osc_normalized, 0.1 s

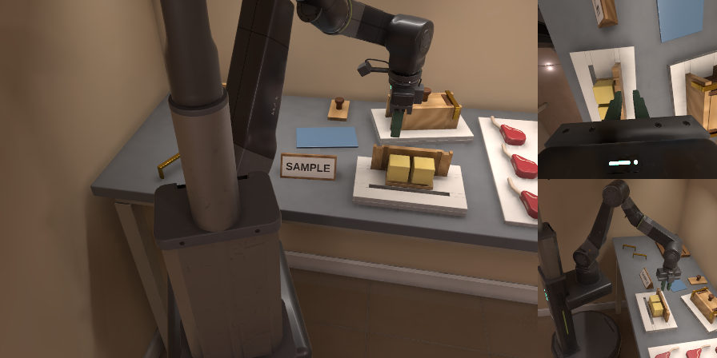R 296 -439 130, 1 0 -100, 92 -40 1, 19. Base. Camera -524 -8 704, 77 -12 -63, -18 -98 -4

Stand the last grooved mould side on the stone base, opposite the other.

[0.111, 0.098, 0.007, 0.000, 0.000, 0.000, 0.52, 0.000, 0.000, 0.000]
